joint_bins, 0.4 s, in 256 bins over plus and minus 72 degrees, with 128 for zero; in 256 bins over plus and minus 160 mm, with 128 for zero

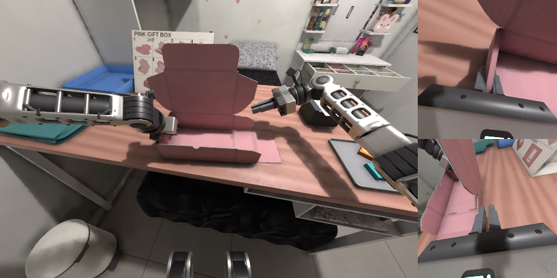R joints 59 38 -45 60 119 -80 -77, 566 -174 88, 8 90 -43, 100 -8 1, 9. L joints 98 43 -112 116 53 -63 81, 500 149 29, 56 -4 -83, -8 -100 0, 9. Torso joints 360. Base. Head 0 46. Camera 120 0 384, 70 0 -72, 0 -100 0

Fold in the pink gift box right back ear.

135 125 114 134 106 132 141 0 128 128 128 128 128 128 128 0 128 128 128 128 128 128
